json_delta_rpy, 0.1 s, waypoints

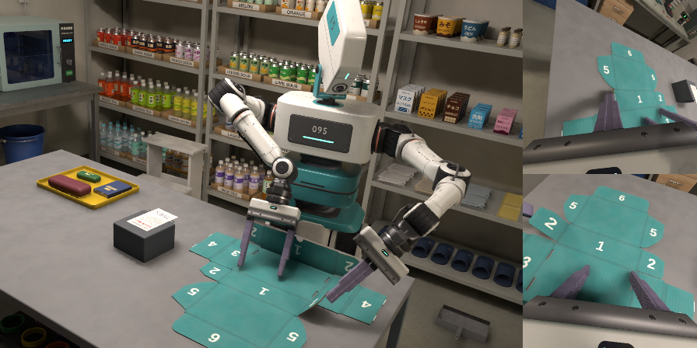R 606 -9 19, 56 2 -83, 3 -100 0, 95. L 705 194 60, 39 -58 -71, -14 -81 58, 0. Base. Camera 1672 304 718, -89 -28 -37, -34 94 9

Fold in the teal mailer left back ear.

{"right": {"position": {"x": 0.0, "y": -1.5, "z": -12.8}, "rotation": {"roll": -0.1, "pitch": 1.0, "yaw": 0.4}}, "left": {"position": {"x": -4.0, "y": -33.3, "z": 0.0}, "rotation": {"roll": -6.0, "pitch": 1.2, "yaw": -0.4}}, "base": {"forward": -0.1, "left": 0.0, "turn_left": 0.0}}
